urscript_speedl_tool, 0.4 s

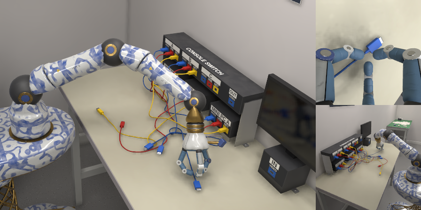R 192 885 965, 8 87 -49, -79 -24 -57, 19, tips 0 -17 132, 15 9 132, -15 9 132. Base. Camera 909, 4 53 84, 100 -7 0

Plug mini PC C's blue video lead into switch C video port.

speedl(in_tool([-0.003, -0.003, 0.040, 0.00, 0.02, 0.00]), a=5)
rq_move(220)
set_thumb([0.000, 0.000, 0.000])
set_index([0.000, 0.000, 0.000])
set_middle([0.000, 0.000, 0.000])
set_base([0.000, 0.000, 0.000])
